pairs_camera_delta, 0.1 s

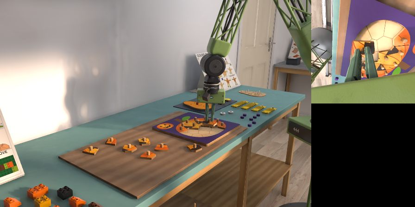R 227 77 1267, 0 96 27, -99 -4 15, 11. Base. Camera 497, 0 -96 -28

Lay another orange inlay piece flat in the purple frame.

position x=+0 y=+0 z=+0 grip=-3 | base forward=-10 left=-7 turn_left=+0.0
